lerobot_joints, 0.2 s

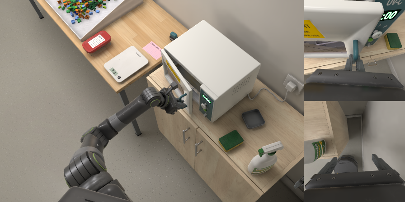R joints 49 12 69 14 -116 8, 641 -234 173, 0 0 -100, 0 -100 0, 110. L joints 9 38 100 44 -67 -8, 568 380 115, 61 -18 -77, -28 -96 0, 10. Torso joints 779. Camera 179 -119 1297, 22 44 -87, 78 -61 -12
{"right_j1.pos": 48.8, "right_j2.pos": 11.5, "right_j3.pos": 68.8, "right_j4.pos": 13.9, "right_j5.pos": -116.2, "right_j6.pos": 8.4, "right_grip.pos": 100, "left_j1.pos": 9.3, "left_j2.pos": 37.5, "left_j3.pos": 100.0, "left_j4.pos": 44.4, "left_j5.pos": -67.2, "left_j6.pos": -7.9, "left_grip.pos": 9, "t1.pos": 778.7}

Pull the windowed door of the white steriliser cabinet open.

{"right_j1.pos": 48.9, "right_j2.pos": 11.5, "right_j3.pos": 68.5, "right_j4.pos": 13.8, "right_j5.pos": -116.0, "right_j6.pos": 8.4, "right_grip.pos": 100, "left_j1.pos": 1.8, "left_j2.pos": 44.3, "left_j3.pos": 105.0, "left_j4.pos": 50.1, "left_j5.pos": -62.6, "left_j6.pos": -6.8, "left_grip.pos": 0, "t1.pos": 778.9}
